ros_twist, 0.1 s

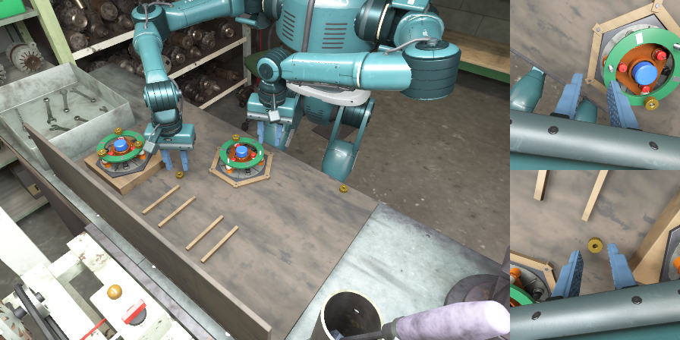R 523 -172 59, 0 -1 -100, 49 -87 1, 33. L 354 8 103, 1 -2 -100, 32 -95 2, 33. Base. Camera 933 313 650, -60 -36 -71, -52 86 0

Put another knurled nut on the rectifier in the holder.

right_twist: {linear: {x: -0.001, y: 0.002, z: -0.004}, angular: {x: 0.00, y: 0.00, z: 0.00}}
right_gripper: {position: 0.033}
left_twist: {linear: {x: -0.007, y: 0.130, z: -0.018}, angular: {x: -0.01, y: 0.00, z: 1.96}}
left_gripper: {position: 0.033}
cmd_vel: {linear: {x: 0.000, y: 0.000}, angular: {z: 0.00}}
